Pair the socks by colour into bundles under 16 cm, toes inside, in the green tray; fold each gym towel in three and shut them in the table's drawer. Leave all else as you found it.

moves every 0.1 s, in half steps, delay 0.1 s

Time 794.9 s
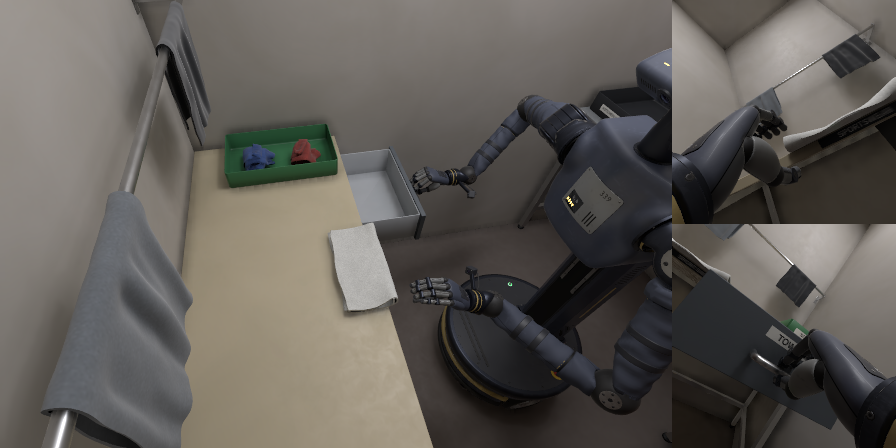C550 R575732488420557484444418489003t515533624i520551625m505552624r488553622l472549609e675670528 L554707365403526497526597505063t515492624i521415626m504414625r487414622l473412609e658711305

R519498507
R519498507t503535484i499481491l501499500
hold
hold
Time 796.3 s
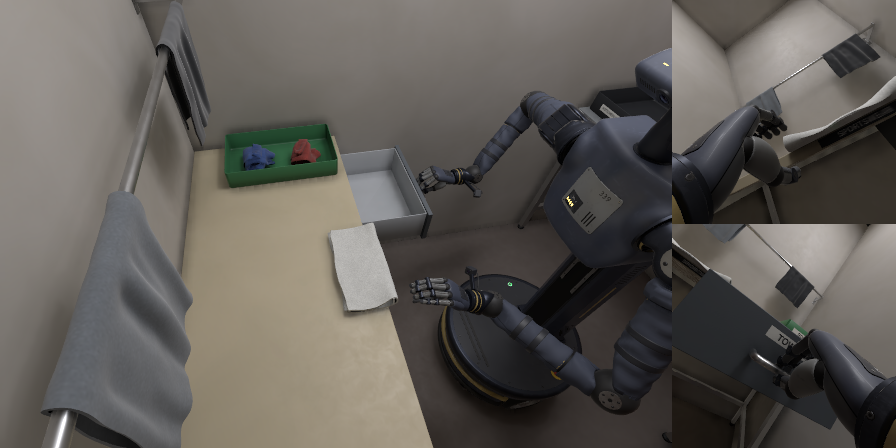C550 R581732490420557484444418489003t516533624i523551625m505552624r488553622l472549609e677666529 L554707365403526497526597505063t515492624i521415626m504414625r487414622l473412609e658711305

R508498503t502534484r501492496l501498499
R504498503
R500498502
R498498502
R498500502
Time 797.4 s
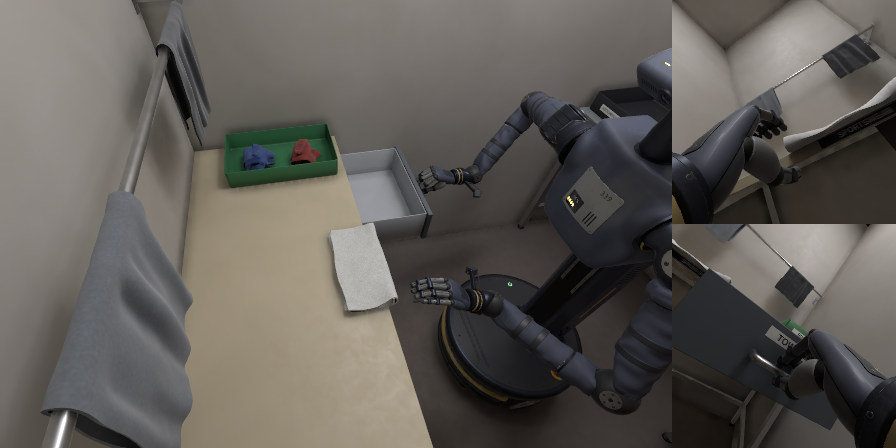C550 R580732490419557484444418489006t516531625i523551626m505552624r487552622l473549609e677667529 L554707365403526497525597505063t515492624i521415626m504414625r487414622l473412609e658711305

Rt500498499i500504500m500505500r500505500l500504500
Rt499495500i501513501m500509501r500508499l500511500
Rt499488500i500518501m500513501r500517500l500520500
Rt499492500i499514500m500513501r500514500
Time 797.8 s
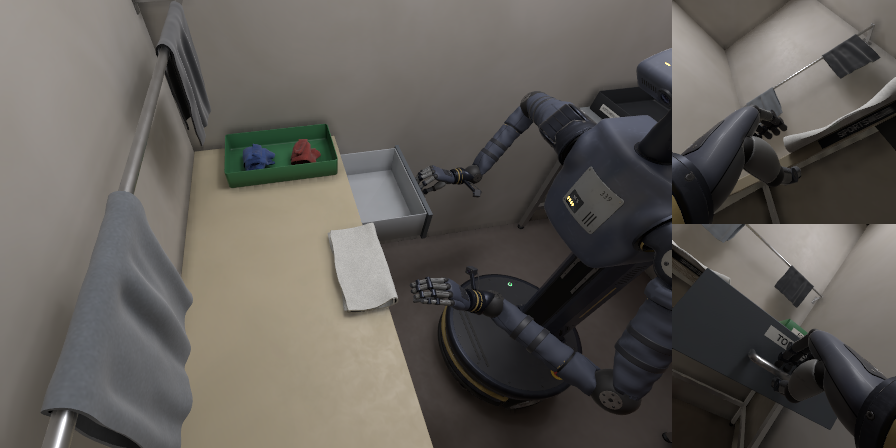C550 R580732490419557484444418489019t516526624i523560626m505560625r487560621l472558609e677667529 L554707365403526497525597505063t515492624i521415626m504414625r487414622l473412609e658711305

Rt500498500i498507499m499508500l500511500
Rm499504500
Rt500502500
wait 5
Re489494505
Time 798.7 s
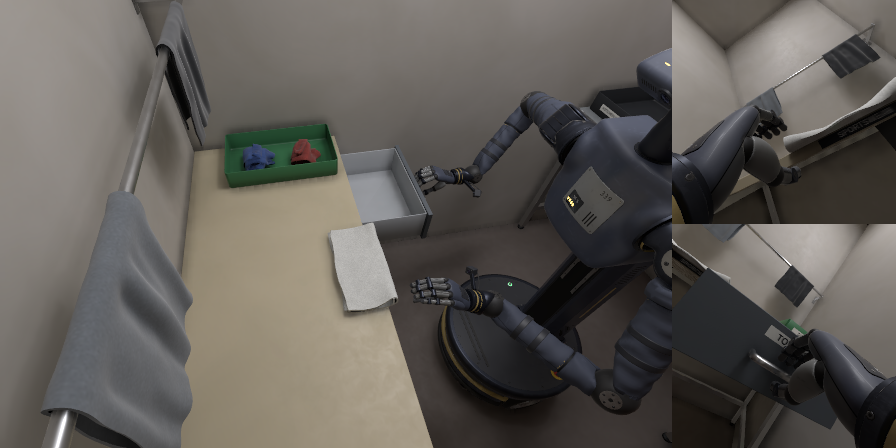C550 R580732490420557484444418489034t515522624i521571625m504571625r487572622l472573609e677667529 L554707365403526497525597505063t515492624i521415626m504414625r487414622l473412609e658711305

R500500498e468484512
Re451476518
Re447474517
Re450478513
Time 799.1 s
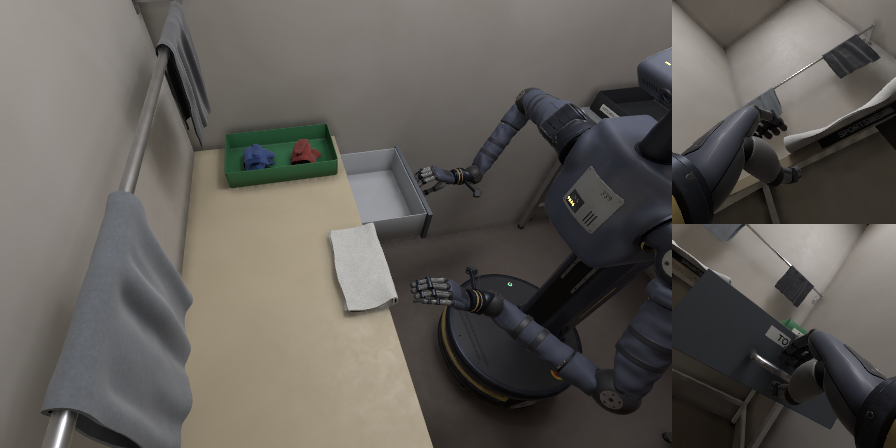C550 R580732490420557484444418489034t515522624i521571625m504571625r487572622l472573609e671664531 L554707365403526497525597505063t515492624i521415626m504414625r487414622l473412609e658711305

Re454480510
Re459484506
Re463486505
Re467488504
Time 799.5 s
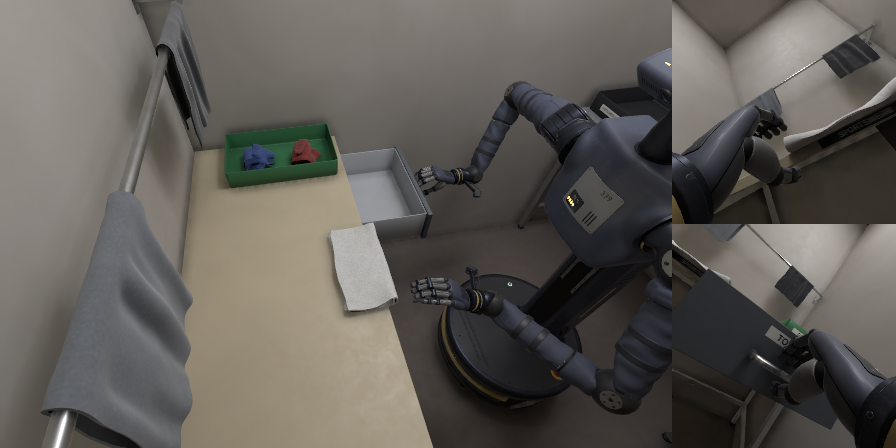C550 R580732490420557484444418489034t515522624i521571625m504571625r487572622l472573609e661659534 L554707365403526497525597505063t515492624i521415626m504414625r487414622l473412609e658711305

Re471490502 Lt500503500i500497499m500497500r500497500l500497500
R506494501 Li500496499
R514490502 Li500497500m500497500
R524478499 Ll500499500
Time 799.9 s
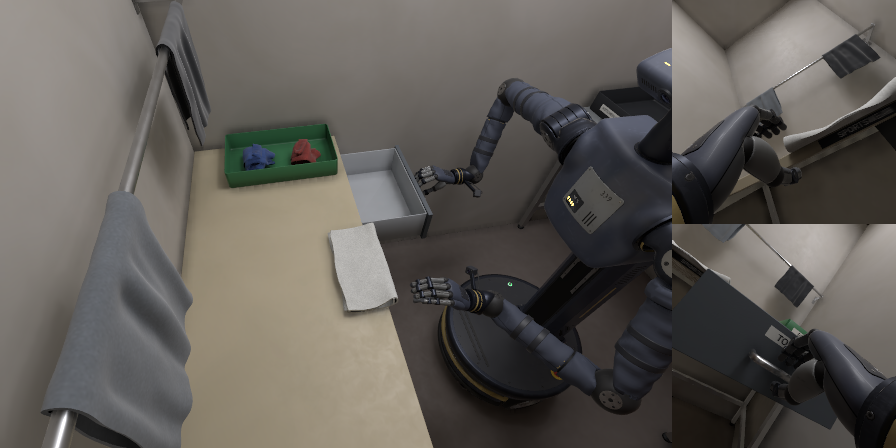C550 R581732490420557484444418489034t515522624i521571625m504571625r487572622l472573609e655657534 L554707365403526497525597505067t515494624i521412625m504412625r487412622l472409609e658711305

R531464498
R523448491
R514434484
R509428479
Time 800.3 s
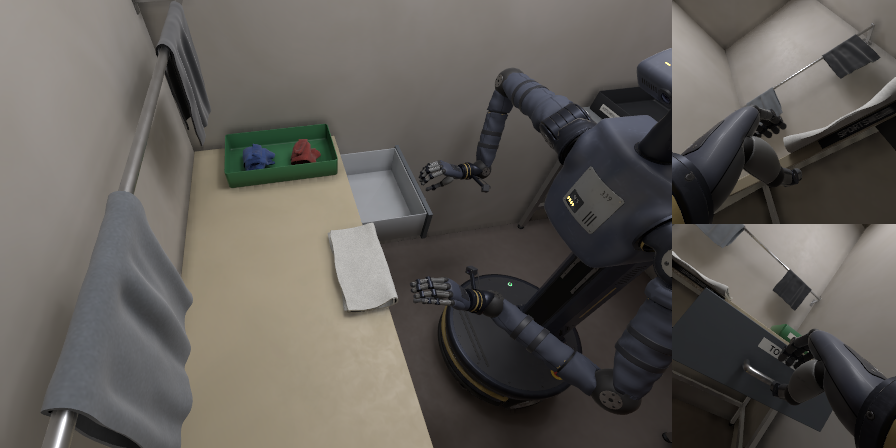C550 R586724490420558484444418489034t515522624i521571625m504571625r487572622l472573609e649647535 L554707365403526497525597505069t515495624i521411625m504411625r487411622l472408608e658711305

R507432477e451438489
R504458484
hold
R500498500
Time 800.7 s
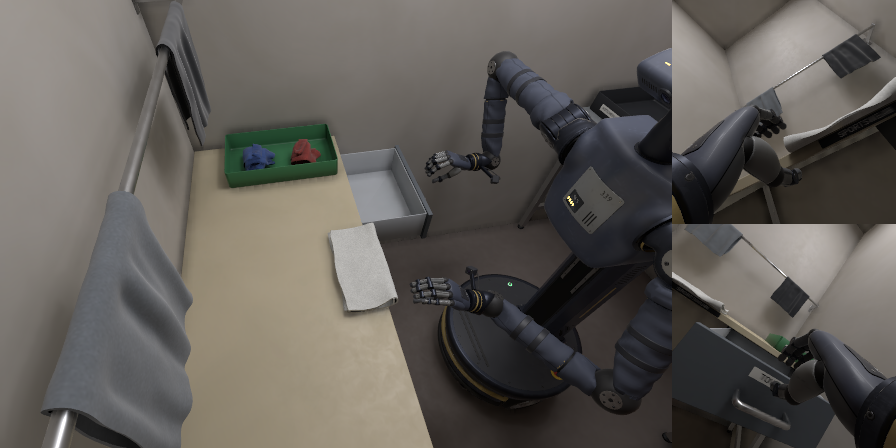C550 R588711485420558485443418489034t515522624i521571625m504571625r487572622l472573609e638634534 L554707365403526497525597505069t515495624i521411625m504411625r487411622l472408608e658711305

L500500500
R500496498t500497500i500504500m500504500r500503500l500504500
R504474484t500488500i500512500m500512500r500512500l500512500
R506450469t500483500i500517500m500517500r500514500l500517499
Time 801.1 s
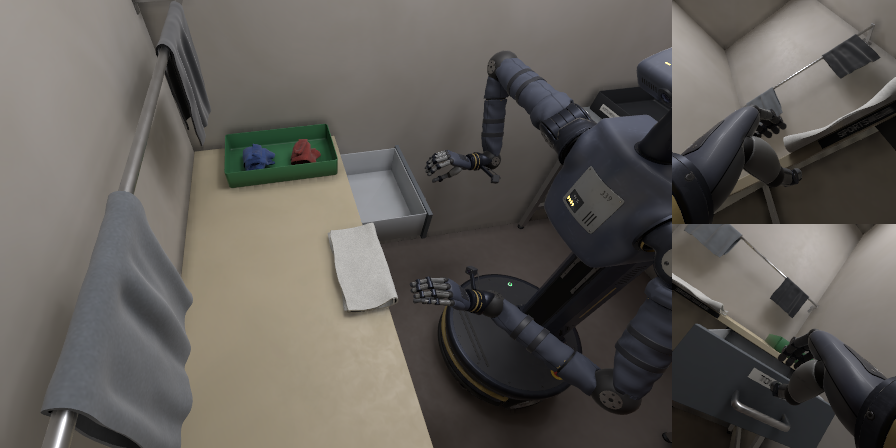C550 R588710485420557485444418489035t515522624i521572625m504572625r487573622l472574609e638634534 L554707365403526497525597505069t515495624i521411625m504411625r487411622l472408608e658711305

R500444454500498500500r500513500 L498498500499496494500
R493452445m500507500 L496496499499494490500
R484462439498498500500 L496494501500492488500
R474470438 L495494503500492488500
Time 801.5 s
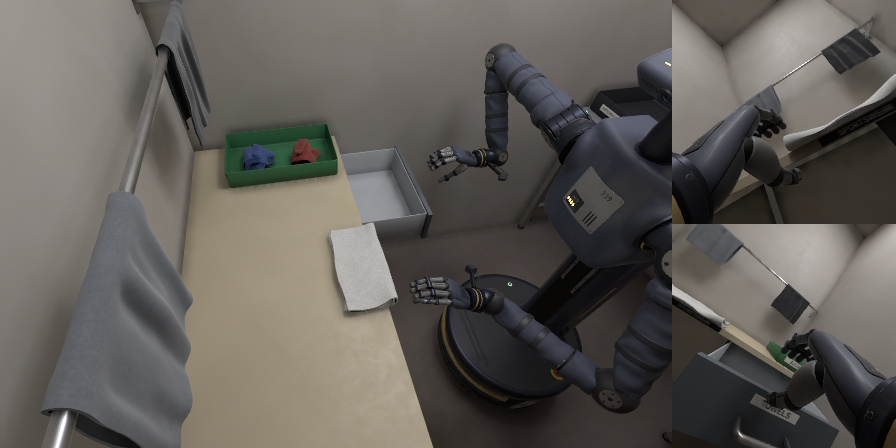C550 R588699476420558484444418489068t515505624i521588625m504588625r487588622l472591608e633627532 L554707365405530495529595506069t515495624i521411625m504411625r487411622l472408608e658711306

R466476439498498500500 L494494503499494490500
R472484456498496502500 L494494503499494492500
R489494480 L496496501499496494500
hold
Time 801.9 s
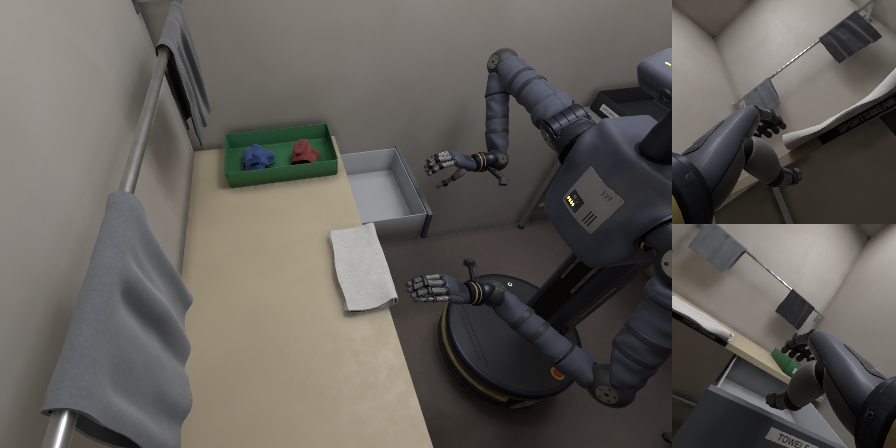C550 R582694463420557482444418489069t515505624i521588625m504589625r487589622l472591608e638632533 L553706365408537490537593507069t515495624i521411625m504411625r487411622l472408608e658713309

R500500500500500500500
hold
hold
R494500497
R485498490 L498498502500498498500
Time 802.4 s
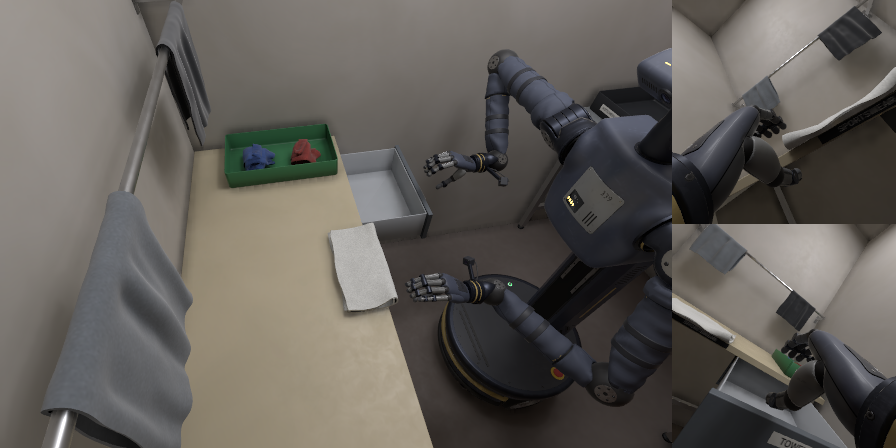C550 R582694463420557482444418489069t515505624i521588625m504589625r487589622l472591608e638633533 L553706365408538489538592507069t515495624i521411625m504411625r487411622l472408608e658713309

R472496480 L496496501501498496500
R462496469 L494496501501498494500
R451496461498498500500 L492496501499496492500
R443496456 L492494501499494492500
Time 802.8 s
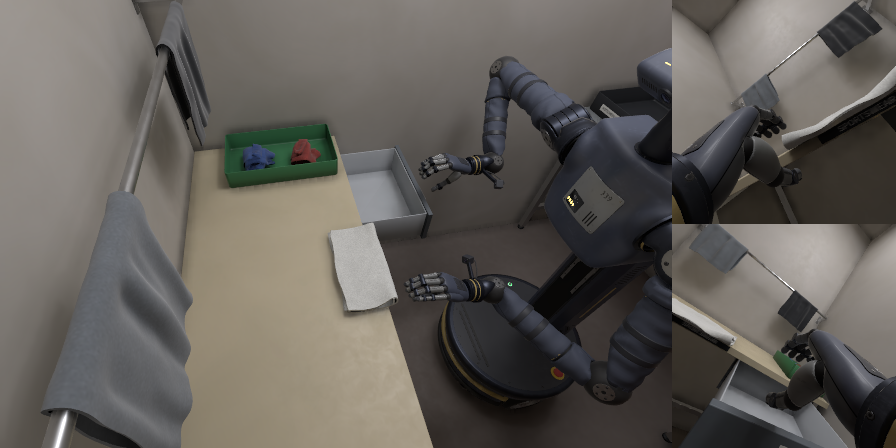C550 R576693458420557482444418489069t515505624i521588625m504589625r487589622l472591608e643641535 L552705365410541488540591508069t515495624i521411625m504411625r487411622l472408608e657713310

R442496452 L492494503499494492500
R443496448498498500500 L490496503501496490500
R445500446 L490496501501498492500
R445502444 L490496499501500494500
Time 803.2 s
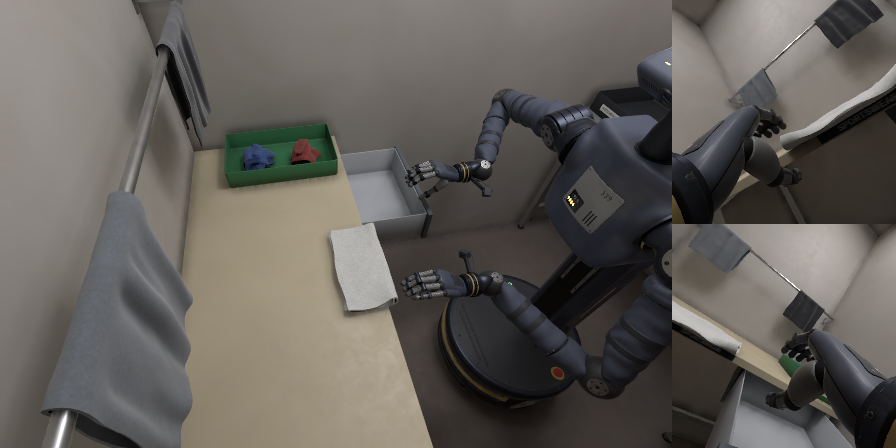C550 R563693448421558480443418490069t515505624i521588625m504589625r487589622l472591608e652669530 L550705366413547484546588509069t515495624i521411625m504411625r487411622l472408608e655714314

R447506442500498500500 L492496499503500494500
R447510442 L492496499503502494500
R449516443 L492496499503504494500
R452520441 L490496499503502494500
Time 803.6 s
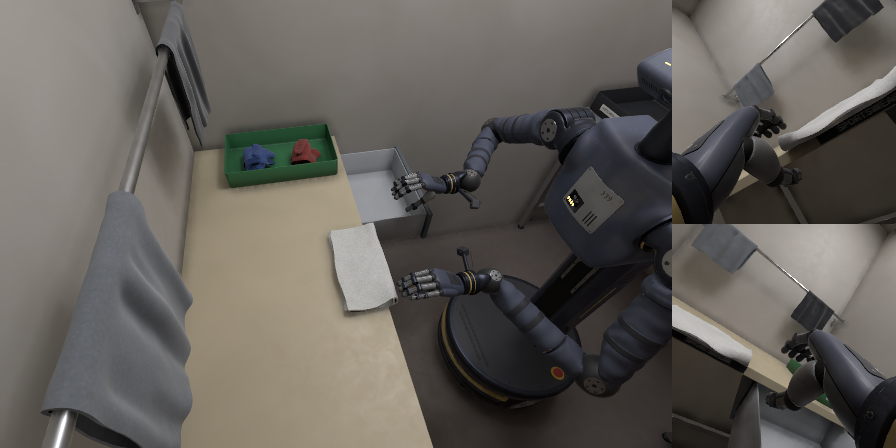C550 R551694435421558480443418489069t515505624i521588625m504589625r487589622l472591608e644689518 L548704366415551485550586510069t515495624i521411625m504411625r487411622l472408608e654714314

R454524441 L492496499503502494500
R458526442e460540440 L492496499503502496500
R463524448 L492496499503502496500
R468522455 L494498499503502496500
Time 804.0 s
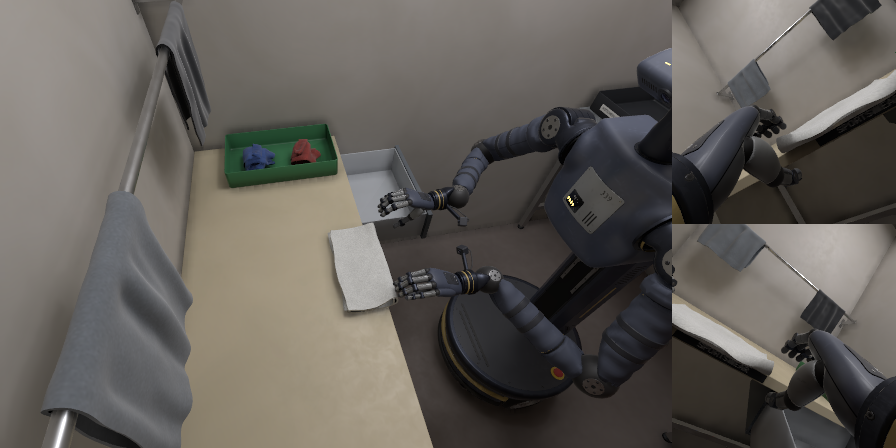C550 R541699422421558479443418489069t515505624i521588625m504589625r487589622l472591608e635700504 L546703365417555488554584511069t515495624i521411625m504411625r487411622l472408608e652713314

R478516467 L496498499500502498500
R487510480 L498498500500502498500
R495506491
hold
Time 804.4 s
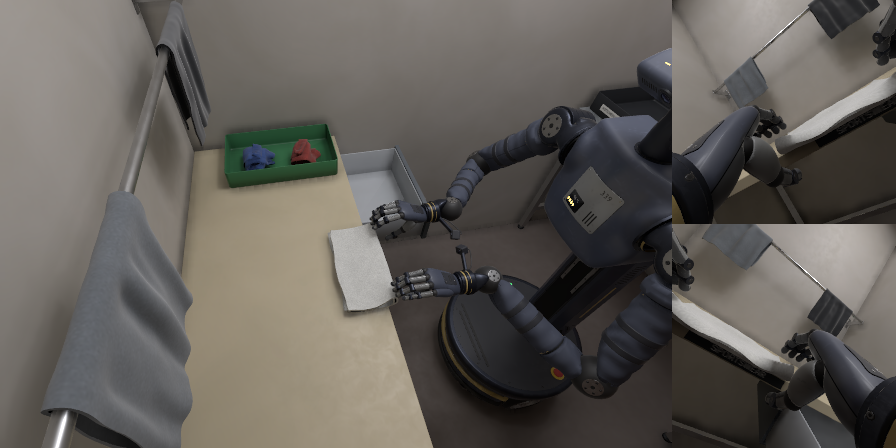C550 R535703415421558480443418489069t515505624i521588625m504589625r487589622l472591608e631705495 L545703365418557490556582511069t515495624i521411625m504411625r487411622l472408608e651713313

hold
hold
R496500499 L496500499
R492500499 L492500499
R486500498 L486502496
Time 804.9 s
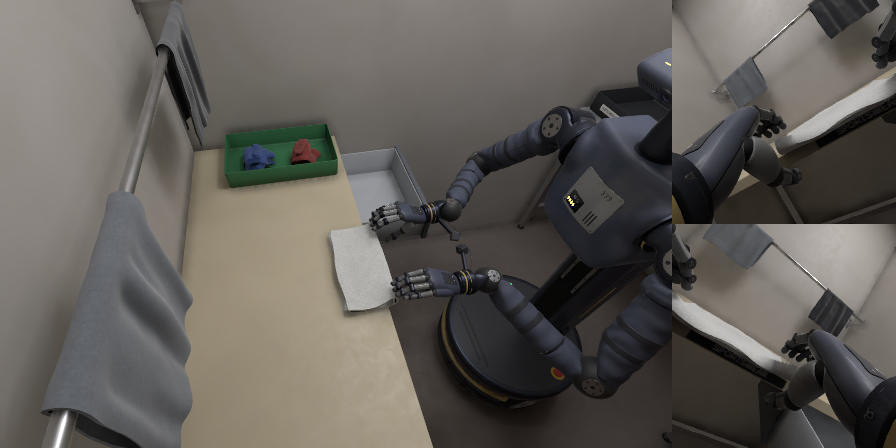C550 R535703414421558479443418489069t515505624i521588625m504589625r487589622l472591608e631705495 L545703365418557490556582511069t515495624i521411625m504411625r487411622l472408608e651713313

R480502497 L480504495
R475504494 L475504494
R473510494 L475508494
R478518495 L478516497
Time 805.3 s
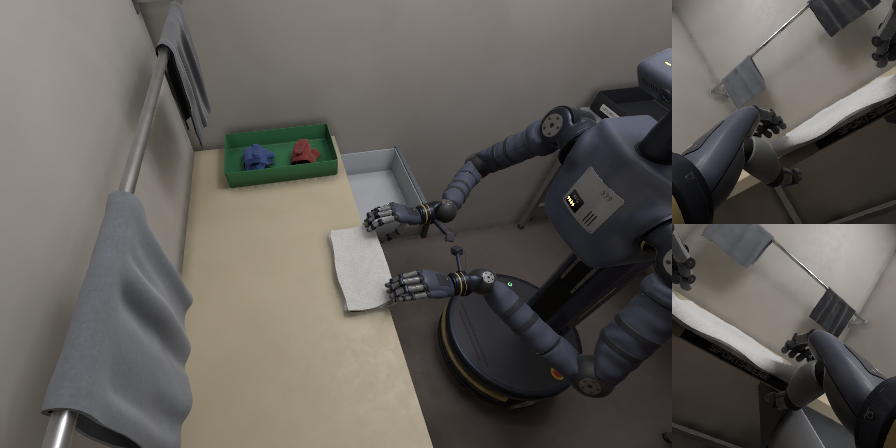C550 R531704414421558480443418489069t515505624i521588625m504589625r487589622l472591608e629705493 L540704364418557490556582511069t515495624i521411625m504411625r487411622l472408608e648712314

R486522498e495502493 L486524498
R492524499 L492524499
R496522499 L496522499
R500516500 L500518500
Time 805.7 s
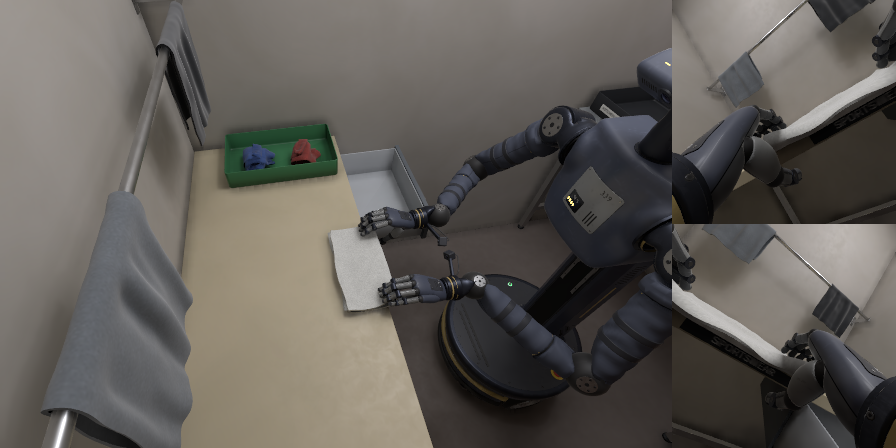C550 R527709413421558479443418489069t515505624i521588625m504589625r487589622l472591608e627706490 L537708364418557490556582511069t515495624i521411625m504411625r487411622l472408608e648712315

R500510500 L502510500
R502506500 L502504500
R504502501 L502502500
R506500501i499500500 L504502501
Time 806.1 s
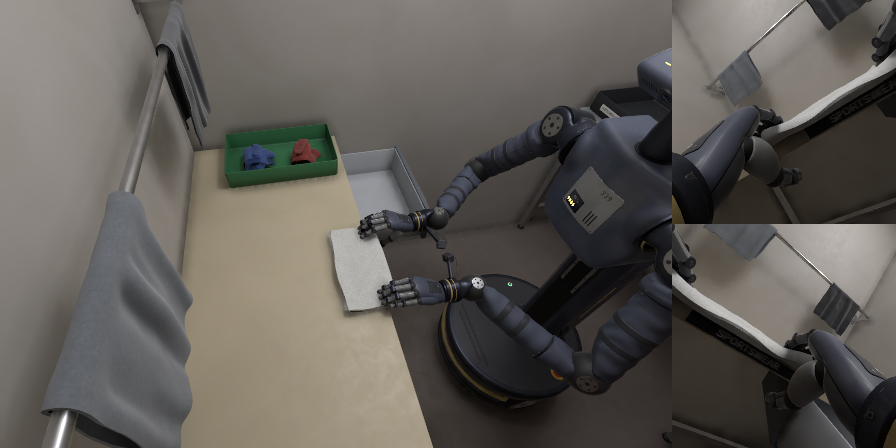C550 R527711413421557479443418489070t515505624i521589625m504590625r487589622l472591608e629707490 L537711364418557490556582511070t515495624i521411625m504410625r487411622l472408608e648713315

R508502501 L508500501e501498494
R512502504 L512500502
R512502504 L512500502m500501500
R512500502m501498500 L512502504
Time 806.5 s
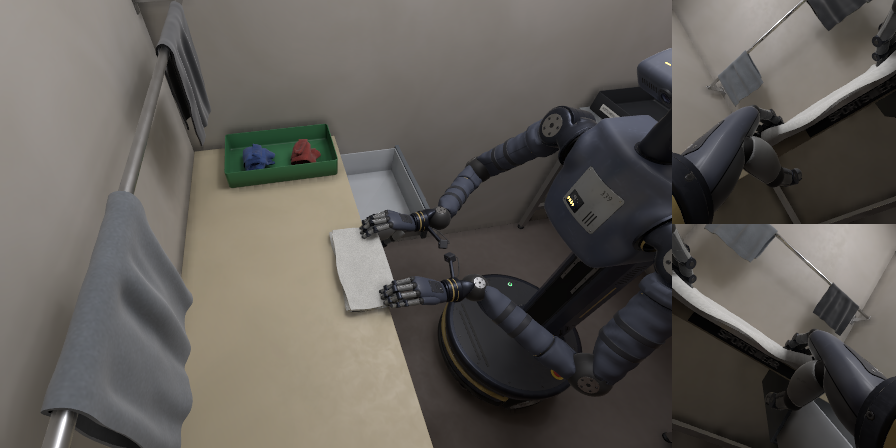C550 R529711413421558479443418489070t515505624i521590625m504590625r487590622l472591608e630707490 L538711364418557490556582511070t515495624i521410625m504410625r487411622l472408608e649712314

R510500501 L510502503
R506502501 L506502501m501502500
R504502501i500499501 L504500501
Rm500498500 L502500500
